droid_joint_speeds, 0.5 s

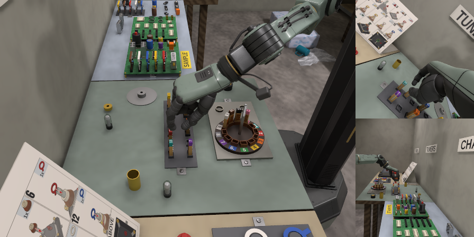R joints -57 13 80 -37 -60 48, 496 444 91, 21 -2 -98, 94 29 19, 0, tips 27 58 145, 27 88 150, 7 43 87, -13 42 77. Torso joints 769. Camera 454 967 572, 9 -74 -66, -99 -12 1

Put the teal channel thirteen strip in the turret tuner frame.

[-0.07, 0.29, -0.61, -0.26, 0.02, 0.44, 1.00, 0.000, 0.000, 0.000, 0.000, 0.000, 0.000, 0.000, 0.000, 0.000, 0.000, 0.000, 0.000, 0.000]
